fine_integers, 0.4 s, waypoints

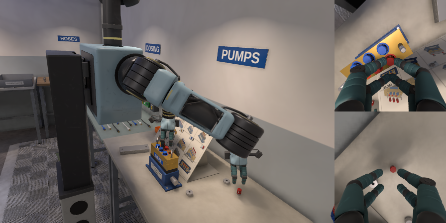R 504 -244 876, 12 -11 -99, -66 -75 0, 28, tips 18 -22 131, 19 22 131, -19 22 131, -19 -22 131. L 300 22 952, -2 -2 -100, 57 82 -3, 10, tips 18 13 129, 19 -13 130, -19 -5 127, -19 5 127. Base. Camera -144 -723 1410, 48 82 -32, 87 -49 5
50373,-24425,87648,28816,-10773,2340,2780,1837,-2199,13139,1857,2201,13085,-1857,2240,13133,-1857,-2193,13113,30010,2210,95158,-9413,-29834,405,1012,1835,1313,12918,1857,-1319,13029,-1857,-479,12675,-1857,458,12697,0,0,0

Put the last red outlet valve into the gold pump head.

50000,-24203,86844,27416,-15151,300,2744,1836,-2203,13136,1857,2227,13122,-1857,2172,13106,-1857,-2143,13086,30039,2245,94548,-9466,-29883,375,0,1810,-1577,11153,1857,2984,9726,-1857,2688,10094,-1857,-2720,10111,23,46,-7
